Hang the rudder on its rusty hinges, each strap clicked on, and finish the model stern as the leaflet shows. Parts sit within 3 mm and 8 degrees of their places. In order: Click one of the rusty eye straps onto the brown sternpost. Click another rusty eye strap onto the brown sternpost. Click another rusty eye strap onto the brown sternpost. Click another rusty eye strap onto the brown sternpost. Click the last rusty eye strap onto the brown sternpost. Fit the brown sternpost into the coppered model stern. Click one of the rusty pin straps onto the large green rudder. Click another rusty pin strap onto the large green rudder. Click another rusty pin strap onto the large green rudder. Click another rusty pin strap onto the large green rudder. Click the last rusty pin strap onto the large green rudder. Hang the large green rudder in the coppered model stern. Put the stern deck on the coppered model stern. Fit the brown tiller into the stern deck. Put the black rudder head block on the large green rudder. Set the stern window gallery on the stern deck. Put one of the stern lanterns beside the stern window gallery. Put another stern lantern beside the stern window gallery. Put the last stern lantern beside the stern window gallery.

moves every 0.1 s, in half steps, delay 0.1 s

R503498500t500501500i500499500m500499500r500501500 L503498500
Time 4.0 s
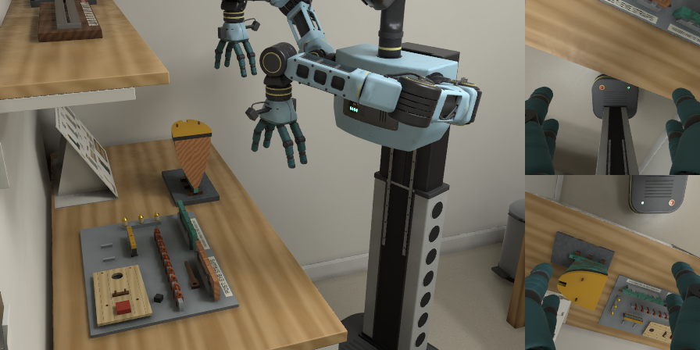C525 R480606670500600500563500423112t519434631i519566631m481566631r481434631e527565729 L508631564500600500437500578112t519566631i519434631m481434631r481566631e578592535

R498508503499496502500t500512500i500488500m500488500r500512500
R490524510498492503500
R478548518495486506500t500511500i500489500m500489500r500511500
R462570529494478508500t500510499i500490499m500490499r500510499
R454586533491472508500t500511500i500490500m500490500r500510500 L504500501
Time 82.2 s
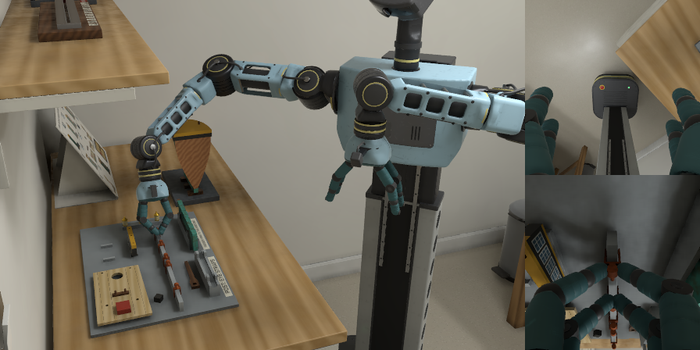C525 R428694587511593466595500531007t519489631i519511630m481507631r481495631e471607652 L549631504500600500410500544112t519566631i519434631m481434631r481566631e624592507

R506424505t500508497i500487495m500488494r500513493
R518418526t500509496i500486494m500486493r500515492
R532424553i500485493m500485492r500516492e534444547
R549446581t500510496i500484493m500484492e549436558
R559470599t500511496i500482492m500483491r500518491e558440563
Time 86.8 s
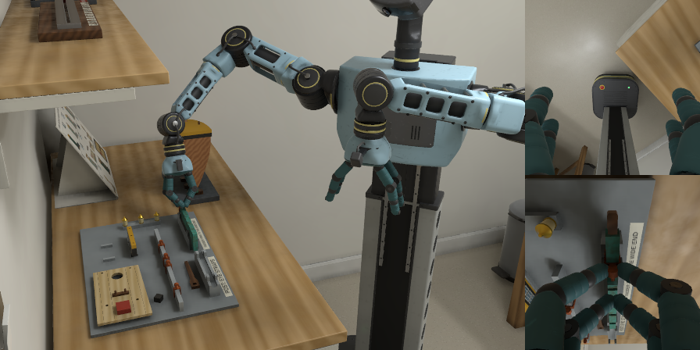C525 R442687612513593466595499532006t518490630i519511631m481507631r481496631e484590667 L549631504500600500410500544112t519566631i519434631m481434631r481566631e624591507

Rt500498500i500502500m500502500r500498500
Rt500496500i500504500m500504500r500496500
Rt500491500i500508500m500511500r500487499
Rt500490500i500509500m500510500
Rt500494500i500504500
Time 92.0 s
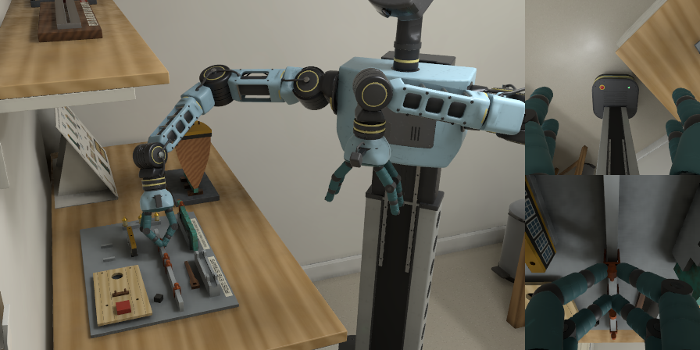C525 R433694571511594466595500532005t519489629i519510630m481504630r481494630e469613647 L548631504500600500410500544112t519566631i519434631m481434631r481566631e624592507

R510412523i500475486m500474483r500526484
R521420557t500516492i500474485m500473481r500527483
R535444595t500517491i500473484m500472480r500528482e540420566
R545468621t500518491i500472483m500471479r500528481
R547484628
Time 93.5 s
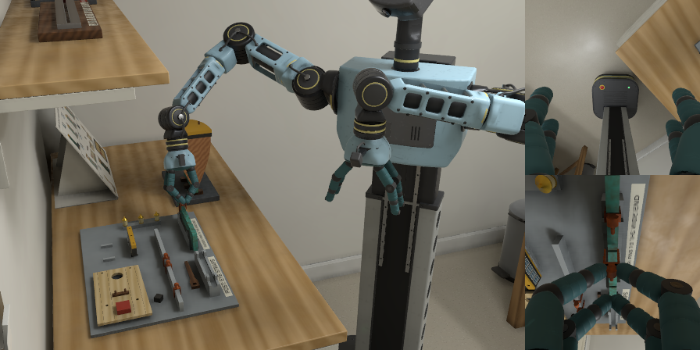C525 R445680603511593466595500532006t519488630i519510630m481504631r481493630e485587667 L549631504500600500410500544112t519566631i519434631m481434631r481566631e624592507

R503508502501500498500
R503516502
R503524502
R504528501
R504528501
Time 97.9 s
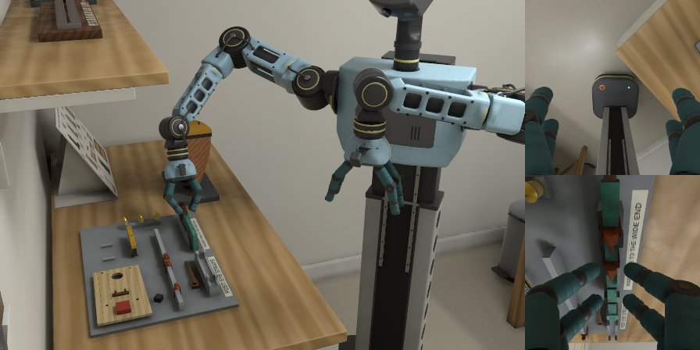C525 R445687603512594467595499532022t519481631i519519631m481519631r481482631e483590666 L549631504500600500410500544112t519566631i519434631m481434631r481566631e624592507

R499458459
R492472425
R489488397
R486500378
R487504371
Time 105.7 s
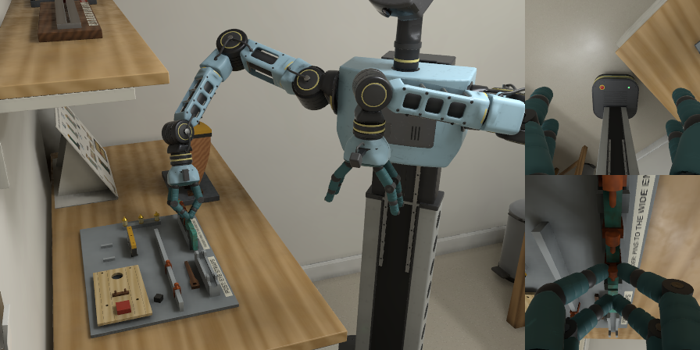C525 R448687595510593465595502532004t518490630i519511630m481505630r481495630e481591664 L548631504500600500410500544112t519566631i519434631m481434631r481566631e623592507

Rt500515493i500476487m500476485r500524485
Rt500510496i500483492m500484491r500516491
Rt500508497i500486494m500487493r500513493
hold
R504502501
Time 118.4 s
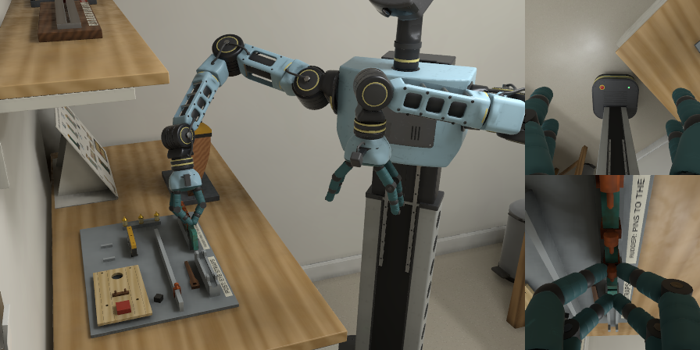C525 R451687586513593466595498531006t518489630i519511630m481506632r481495632e477594660 L549631504500600500410500544112t519566631i519434631m481434631r481566631e624592507

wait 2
Rt500504498i500493497m500491496r500509496
Rt500499500i500499500m500499500r500499500
Rt500498500i500502500m500502500r500498500
Rt500496500i500504500m500504500r500496500
Rt500492500i500509500m500513499r500488499
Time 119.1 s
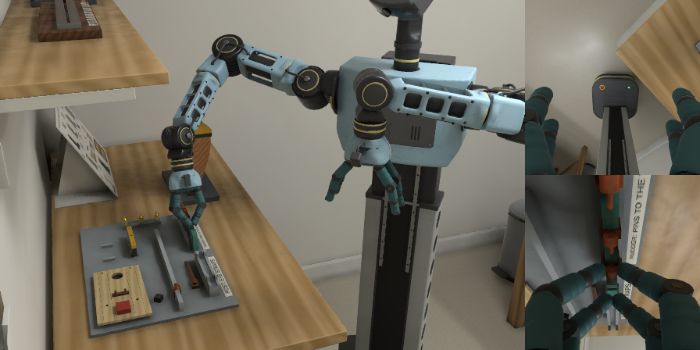C525 R451687586513593466595498531009t518487630i519512630m481507632r481493632e477594660 L549631504500600500410500544112t519566631i519434631m481434631r481566631e624592507

Rt500492500i500510500r500488499
Rt500497500i500505500
R503498500t500500501i500501501
R503488500m500501500
R503470500
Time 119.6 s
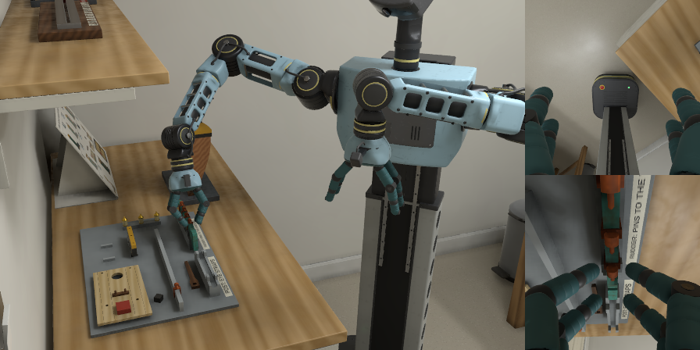C525 R451687586513593466595498531023t518480631i519520631m481519631r481481631e477595660 L549631504500600500410500544112t519566631i519434631m481434631r481566631e624592507

R503458487
R502456461
R501466427
R501484394r500501500
R501496374499500502500
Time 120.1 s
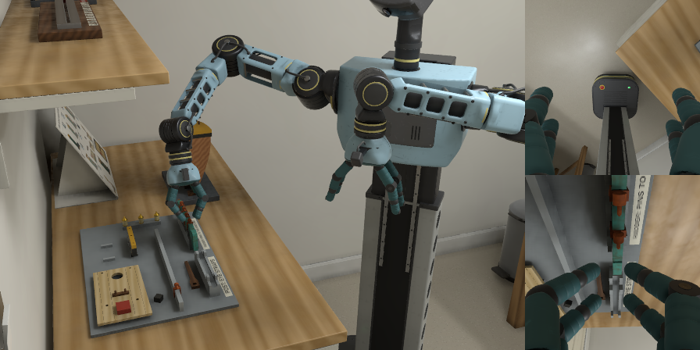C525 R451680579513593466595498531023t518481631i519519631m481519631r481480631e477595659 L549631504500600500410500544112t519566631i519434631m481434631r481566631e624592507

R502504364
R503504363
R503504363
R504504361e481594381
R503504360
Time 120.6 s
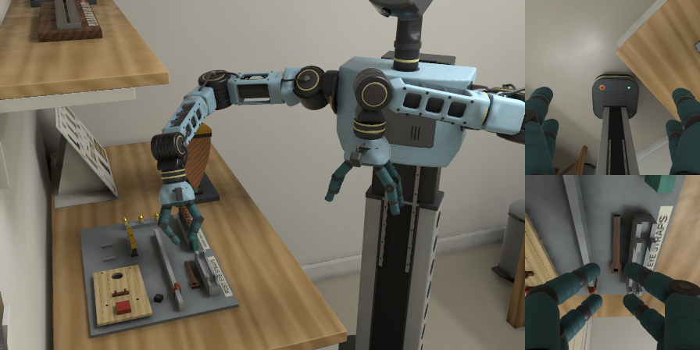C525 R450681551513593466595498532022t518481631i519519631m481519631r481481631e468615643 L549631504500600500410500544112t519566631i519434631m481434631r481566631e624592507

R503508363499500504500
R504512371
R504522397
R505532435
R503532470
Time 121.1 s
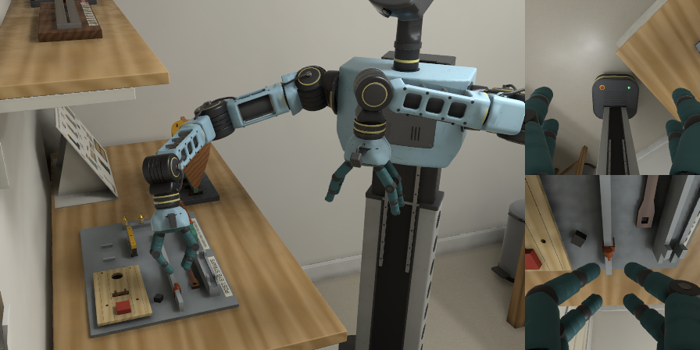C525 R449683526513593466595498532022t518481631i519519631m481519631r481481631e468628617 L549631503500600500410500544112t519566631i519434631m481434631r481566631e624592507

hold
hold
R502502501
hold
hold
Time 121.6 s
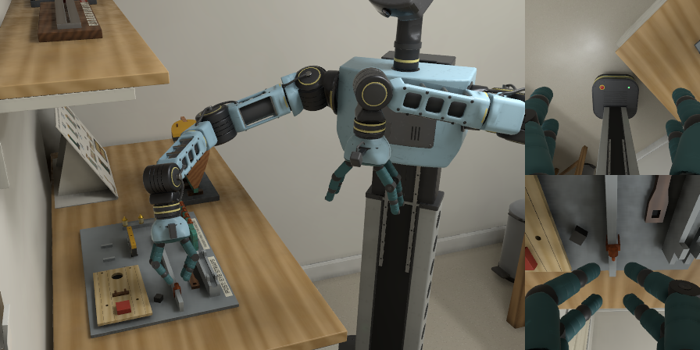C525 R449688522512593466595499531022t518481631i519519631m481519631r481481631e469630613 L549631504500600500410500544112t519566631i519434631m481434631r481566631e624592507

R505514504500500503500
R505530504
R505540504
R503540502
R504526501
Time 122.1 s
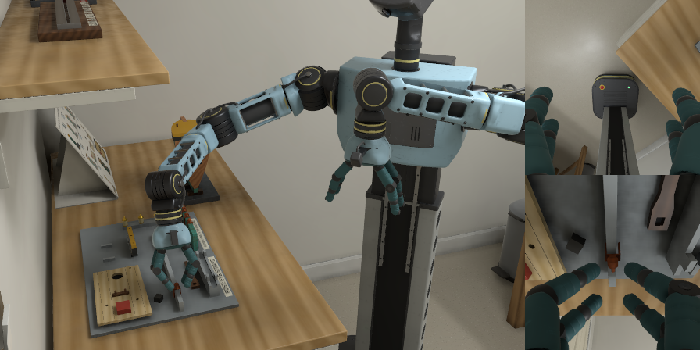C525 R450693522511593466595500531022t518481631i519519631m481519631r481481631e470632613 L549631504500600500410500544112t519566631i519434631m481434631r481566631e624592507

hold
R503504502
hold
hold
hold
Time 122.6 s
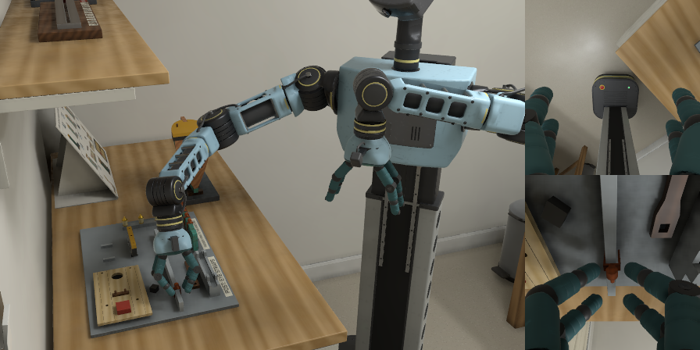C525 R450696522511593466595500532022t518481631i519519631m481519631r481481631e470633613 L549631504500600500410500544112t519566631i519434631m481434631r481566631e624592507

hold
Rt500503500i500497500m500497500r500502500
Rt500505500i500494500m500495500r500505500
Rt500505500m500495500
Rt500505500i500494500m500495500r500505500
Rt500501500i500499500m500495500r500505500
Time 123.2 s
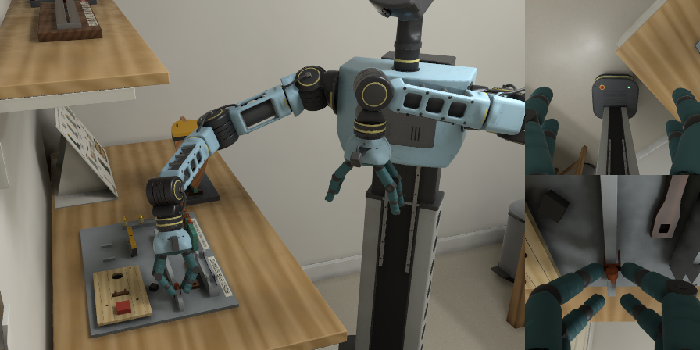C525 R450696522511593466595500531015t518484631i519515631m481515631r481485631e470633613 L549631504500600500410500544112t519566631i519434631m481434631r481566631e624592507

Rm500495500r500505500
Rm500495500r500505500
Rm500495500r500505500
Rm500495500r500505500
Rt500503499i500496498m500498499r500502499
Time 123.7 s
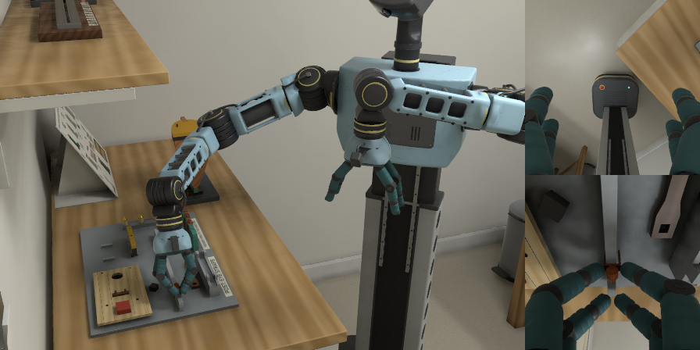C525 R450696522511593466595500531014t518485632i519515632m481509631r481491631e470633613 L549631504500600500410500544112t519566631i519434631m481434631r481566631e624592507

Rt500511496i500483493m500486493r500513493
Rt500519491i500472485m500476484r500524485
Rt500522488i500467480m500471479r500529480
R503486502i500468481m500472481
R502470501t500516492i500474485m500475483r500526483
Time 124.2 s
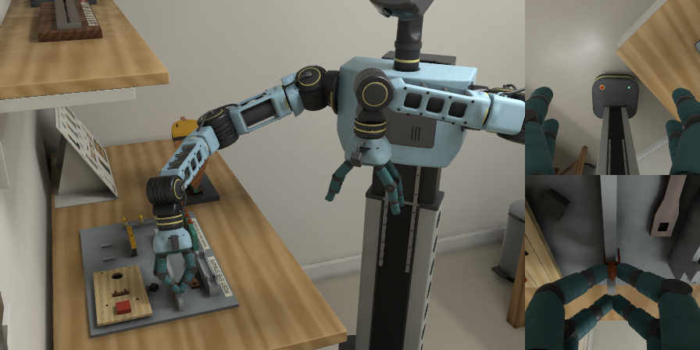C525 R450695522511593466595501531004t518490629i519510629m481505630r481495630e470633613 L549631504500600500410500544112t519566631i519434631m481434631r481566631e624592507

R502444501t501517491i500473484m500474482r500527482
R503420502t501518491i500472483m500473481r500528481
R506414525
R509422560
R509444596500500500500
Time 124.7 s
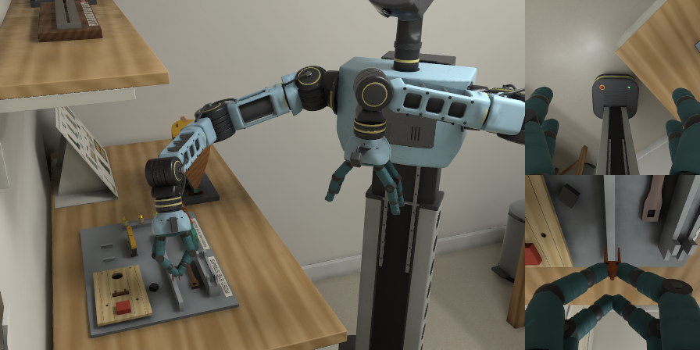C525 R450684523510593466595501531005t519490629i519510630m481505630r481495630e468629615 L549631504500600500410500544112t519566631i519434631m481434631r481566631e624592507

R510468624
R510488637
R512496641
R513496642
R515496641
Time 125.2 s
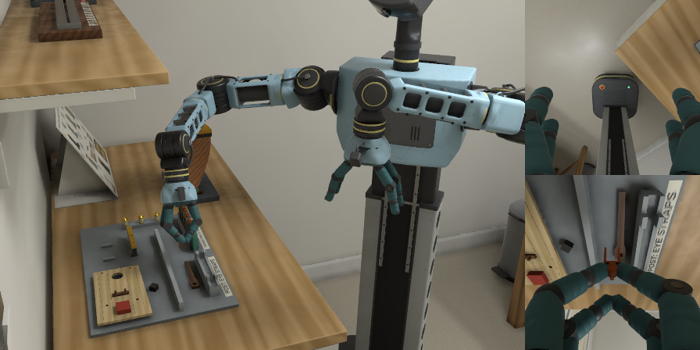C525 R451677550509593465595502531005t519490629i519510630m481505630r481495630e467617639 L548631504500600500410500544112t519566631i519434631m481434631r481566631e624592507

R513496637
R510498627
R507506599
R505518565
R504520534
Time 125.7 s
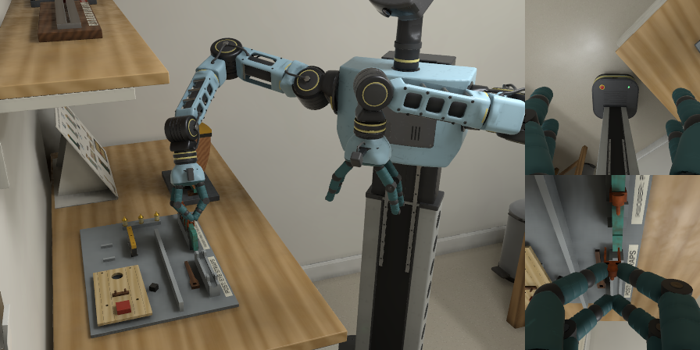C525 R454678575510593465595501531005t519490629i519510630m481505630r481495630e475596658 L549631504500600500410500544112t519566631i519434631m481434631r481566631e624592507

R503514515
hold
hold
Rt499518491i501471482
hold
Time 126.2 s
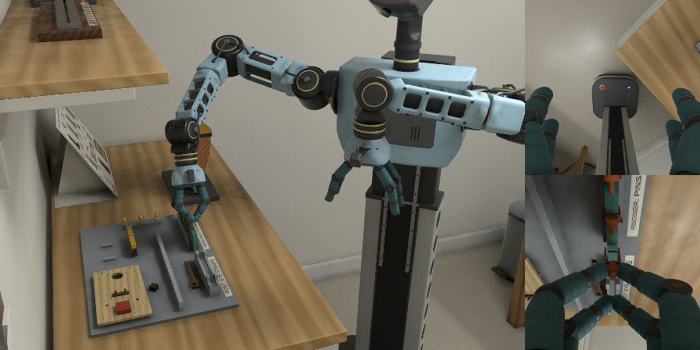C525 R454680578510593466595501531005t519490629i519510630m481505630r481495630e477594659 L548631504500600500410500544112t519566631i519434631m481434631r481566631e624592507

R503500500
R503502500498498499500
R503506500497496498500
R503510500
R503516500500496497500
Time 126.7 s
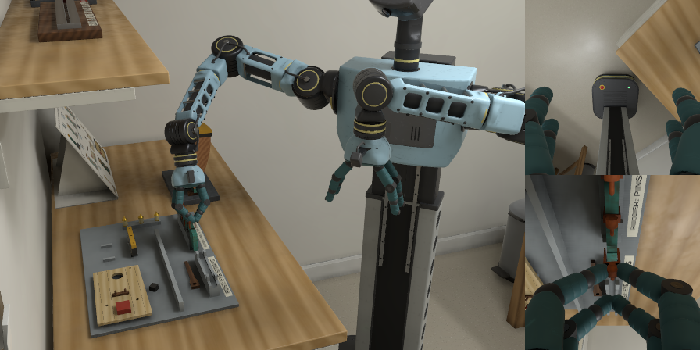C525 R454681577512593465595500533005t518490629i519510630m481505630r481495630e476595659 L549631504500600500410500544112t519566631i519434631m481434631r481566631e624592507

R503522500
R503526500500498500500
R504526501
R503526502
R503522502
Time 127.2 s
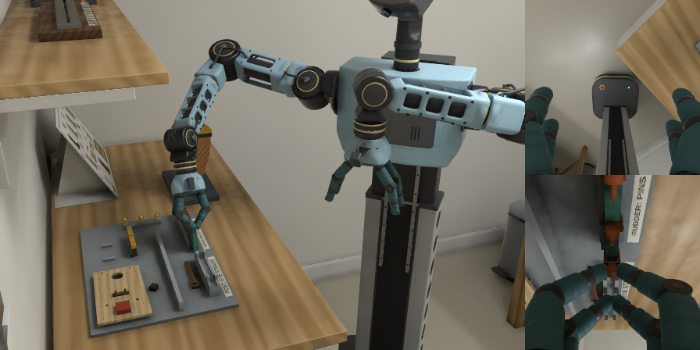C525 R454686577513593465594499534005t518490629i519510630m481505630r481495630e475597657 L549631504500600500410500544112t519566631i519434631m481434631r481566631e624592507

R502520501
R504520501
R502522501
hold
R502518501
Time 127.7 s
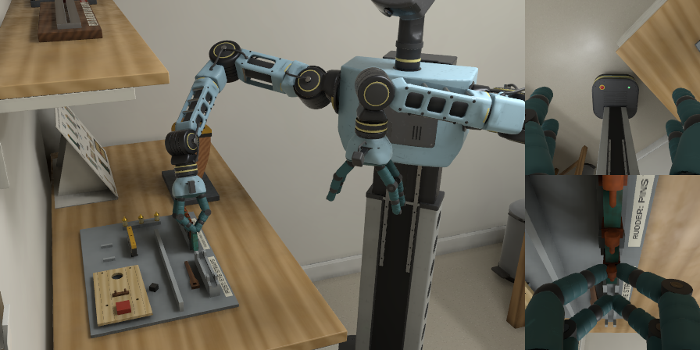C525 R454688577512593465594500534004t518489629i519510629m481505630r481495630e474598657 L549631504500600500410500544112t519566631i519434631m481434631r481566631e623592507

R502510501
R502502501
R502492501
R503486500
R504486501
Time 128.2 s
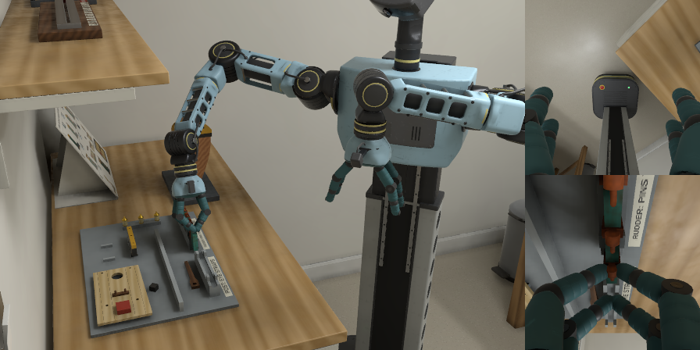C525 R454687577513593466594500534004t518489629i519510629m481505630r481495630e474598657 L548631504500600500410500544112t519566631i519434631m481434631r481566631e623592507

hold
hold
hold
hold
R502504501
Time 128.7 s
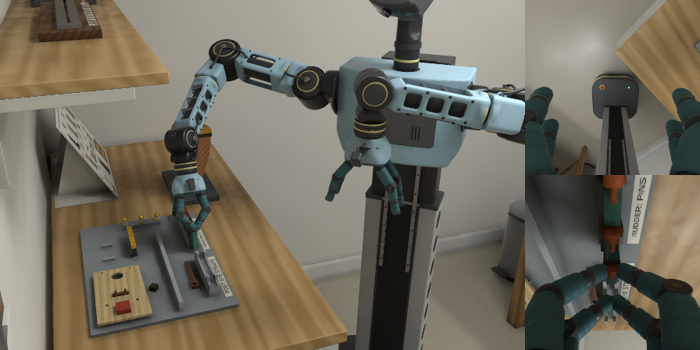C525 R454686577513593465594500534005t518489629i519510630m481505630r481495630e475597657 L549631504500600500410500544112t519566631i519434631m481434631r481566631e624592507

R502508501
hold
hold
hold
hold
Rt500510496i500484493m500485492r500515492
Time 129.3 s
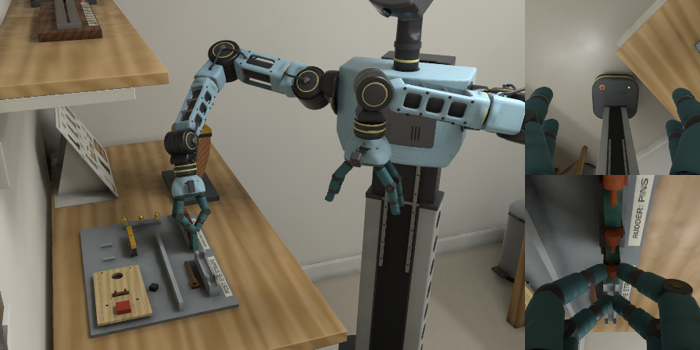C525 R454687577513593465594500534005t518489629i519510630m481505630r481495630e475598657 L549631504500600500410500544112t519566631i519434631m481434631r481566631e624592507

Rt500499500i500501500m500501500r500501500
Rt500498500i500502500m500502500r500498500
Rt500496500i500504500m500504500r500496500
Rt500493500i500506500m500509500r500490500
Rt500492501i500508501m500510501r500490501
Rt500495501i500505501m500509501r500491501
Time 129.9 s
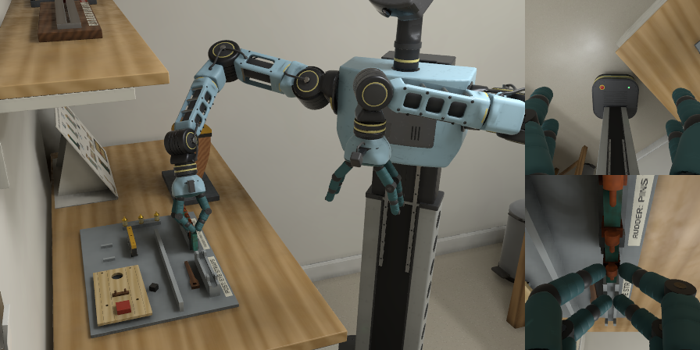C525 R454687577513593465594500534011t518486630i519513630m481508630r481492630e475598657 L549631504500600500410500544112t519566631i519434631m481434631r481566631e624592507

Rt500499501
R504490501m500503500r500497500
R504472501m500502500
R502456504500494500500e507496511
R498448509500482500500
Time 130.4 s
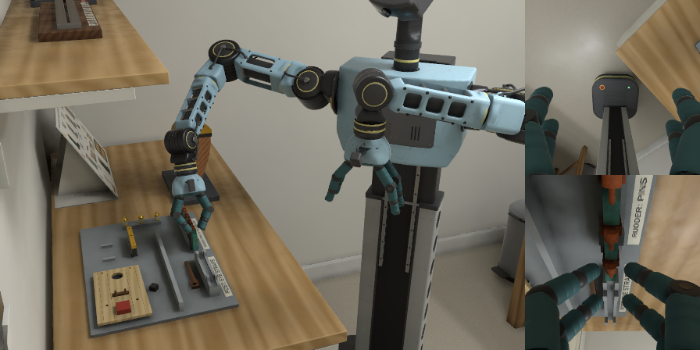C525 R454686577513593465594500534022t518481631i519519631m481518631r481482631e475597657 L549631504500600500410500544112t519566631i519434631m481434631r481566631e624592507

R496454518500462500500
R492466529500442500500
R489476537502426501500
R486482540502418501500
R487486543502416501500
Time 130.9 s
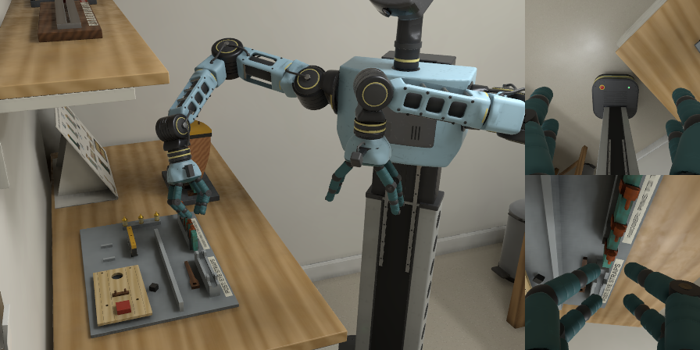C525 R453678581522593470580500559022t518481631i519519631m481519631r481481631e476597659 L549631504500600500410500544112t519566631i519434631m481434631r481566631e624592507

R488488544502416501500
R488490544502416501500
R488490544502416501500
R488492544502416501500
R488492544500414503500
